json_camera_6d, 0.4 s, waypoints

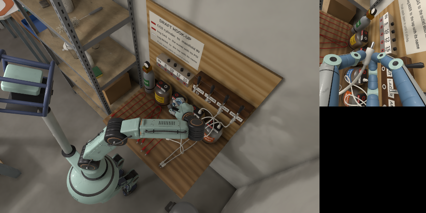R 96 -22 1059, -23 -47 85, 86 -51 -5, 6, tips 0 -23 145, 6 1 147, -3 2 146. Base. Camera 1444, 0 -49 -87
{"arm": {"position": [0.096, -0.022, 1.059], "rotation": [-0.459, -0.719, -0.522, 0.859, -0.509, -0.055], "gripper": 0.006, "thumb": [0.000, -0.023, 0.145], "index": [0.006, 0.001, 0.147], "middle": [-0.003, 0.002, 0.146]}, "base": [0.000, 0.000, 0.000]}

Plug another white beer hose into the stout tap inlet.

{"arm": {"position": [0.129, -0.055, 1.082], "rotation": [0.079, -0.742, -0.665, 0.977, -0.076, 0.201], "gripper": 0.038, "thumb": [0.000, 0.005, 0.129], "index": [-0.033, -0.019, 0.107], "middle": [0.032, -0.018, 0.108]}, "base": [0.000, 0.000, 0.000]}
